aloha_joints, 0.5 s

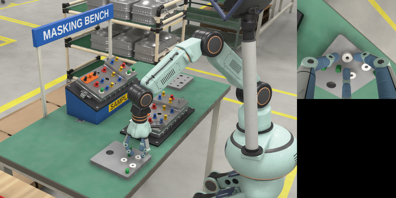R joints -61 34 83 -11 58 -31, 259 496 52, 0 -1 -100, -15 99 -1, 35, tips 0 -26 146, 22 13 146, -22 13 147. Torso joints 169. Base. Camera -379 1573 949, 43 -77 -46, -86 -51 4
[-1.072, 0.598, 1.448, -0.200, 1.018, -0.547, 0.25, 0.000, -0.026, 0.146, 0.022, 0.013, 0.146, -0.022, 0.013, 0.147, 0.169, 0.000, 0.000, 0.000]

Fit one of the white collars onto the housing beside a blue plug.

[-1.065, 0.629, 1.462, -0.206, 0.973, -0.542, 0.14, 0.000, -0.017, 0.146, 0.017, 0.009, 0.146, -0.015, 0.009, 0.146, 0.169, 0.000, 0.000, 0.000]
